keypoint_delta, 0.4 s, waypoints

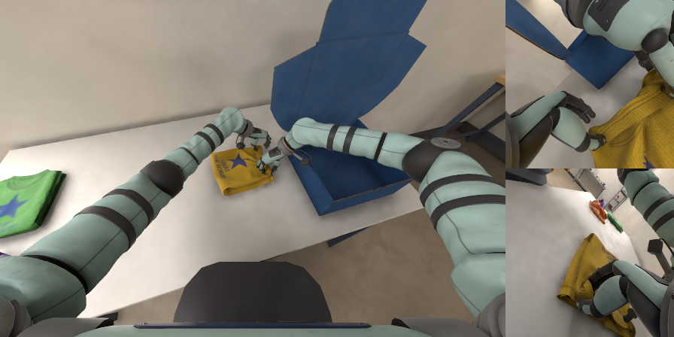R 60 533 364, 0 100 0, -100 0 -10, 19, tips 13 24 104, 18 56 105, 3 56 105. L 35 533 483, 8 100 3, -92 8 -37, 31, tips 13 -18 104, 18 -61 106, 3 -61 105. Base. Head 0 48. Camera 564, 0 82 57, 100 0 0

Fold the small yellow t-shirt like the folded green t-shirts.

R499498500505499501496499500t500499501i500500500m500499500 L499497500495501498503500502t500501500i500499500m500499500 B500500500
